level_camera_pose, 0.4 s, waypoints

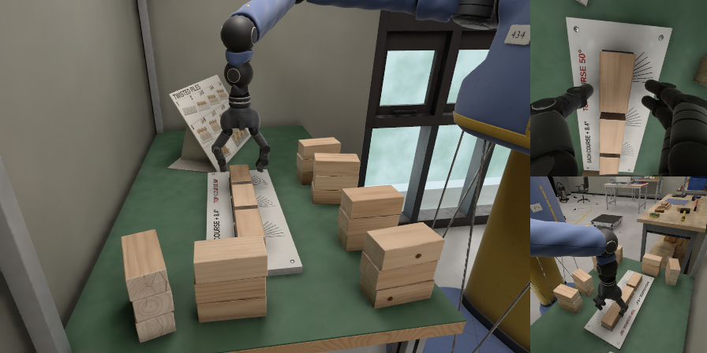R -70 396 916, 0 100 0, 99 0 17, 85, tips 0 -54 177, 15 53 178, -15 53 178. Base. Camera 486, 0 43 90, 100 0 0
R483599479500600500599500517085t500500500i500500500m500500500 B500500500

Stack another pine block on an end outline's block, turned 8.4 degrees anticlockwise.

R506583474501600500581499559086i500501500
